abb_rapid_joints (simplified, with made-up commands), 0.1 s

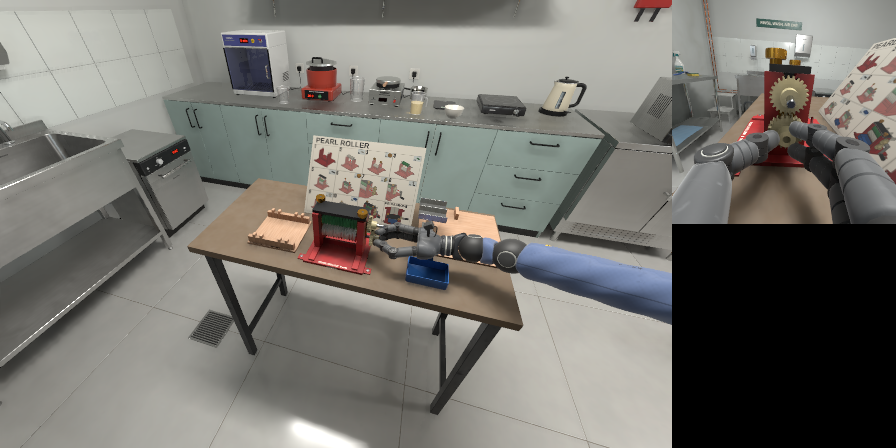R joints 62 61 -87 106 -3 27 153, 770 -121 76, 27 95 -15, 96 -27 1, 11, tips 0 -17 175, 15 16 177, -15 16 177. Torso joints 682. Base. Head 2 39. Camera 141 -5 649, 77 3 -63, 4 -100 -1
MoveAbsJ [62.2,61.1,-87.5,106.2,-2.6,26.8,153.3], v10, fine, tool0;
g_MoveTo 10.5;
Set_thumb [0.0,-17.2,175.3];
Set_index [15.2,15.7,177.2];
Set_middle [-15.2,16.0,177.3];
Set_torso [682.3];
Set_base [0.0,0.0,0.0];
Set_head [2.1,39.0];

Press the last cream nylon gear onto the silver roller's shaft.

MoveAbsJ [62.2,60.6,-87.3,106.2,-2.7,26.3,153.3], v20, fine, tool0;
g_MoveTo 0.0;
Set_thumb [0.0,-7.1,171.2];
Set_index [15.2,8.7,174.4];
Set_middle [-15.2,7.1,173.6];
